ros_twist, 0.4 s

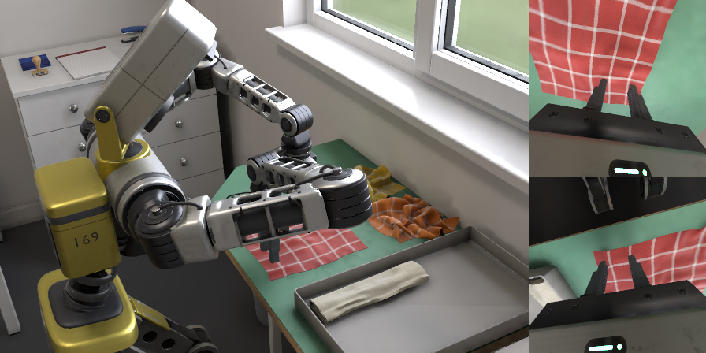R 302 -74 43, 0 0 -100, 1 100 0, 37. L 440 50 67, 0 0 -100, 0 100 0, 38. Base. Camera -151 -1078 875, 35 79 -50, 90 -44 -5

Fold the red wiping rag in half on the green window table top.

right_twist: {linear: {x: 0.016, y: 0.107, z: -0.013}, angular: {x: 0.00, y: 0.00, z: 0.00}}
right_gripper: {position: 0.040}
left_twist: {linear: {x: 0.114, y: -0.072, z: -0.048}, angular: {x: 0.00, y: 0.00, z: 0.00}}
left_gripper: {position: 0.041}
cmd_vel: {linear: {x: 0.000, y: 0.000}, angular: {z: 0.000}}
